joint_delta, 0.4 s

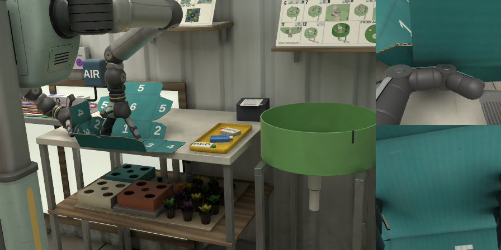R joints 88 10 -119 96 -61 -6 85, 448 -20 837, 0 0 -100, -1 100 0, 126, tips 0 -75 145, 23 74 147, 0 74 147, -23 74 147. L joints 53 53 -95 82 -20 50 121, 470 136 859, -5 -95 -32, -100 5 -1, 126, tips 0 98 131, 23 22 99, 0 -79 144, -23 -68 150. Torso joints 801. Base. Camera -975 -1035 1371, 85 44 -28, 44 -89 -6

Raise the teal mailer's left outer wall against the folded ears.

R491495494490503499497491t500508503i500495503m500497501r500500500 L513472496484484502496500t500500501i500500502m500499500r500500500 T499 B500500500
